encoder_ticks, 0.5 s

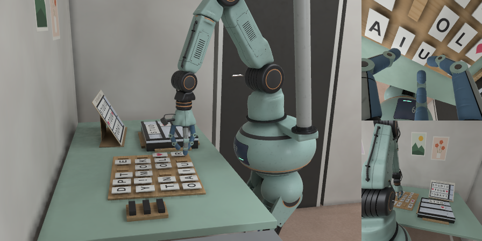R joints -14 20 132 -6 21 113, 333 85 95, 1 0 -100, -7 -100 0, 42, tips 0 -49 147, 17 10 146, -17 9 147. Torso joints 290. Base. Camera 612 1329 541, -20 -94 -26, -98 21 0
1890,2274,3552,1984,2287,3335,42,0,-49,147,17,10,146,-17,9,147,290,0,0,2048

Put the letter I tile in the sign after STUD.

1839,2370,3535,1946,2210,3427,42,0,-49,147,16,9,147,-17,9,147,290,0,0,2048
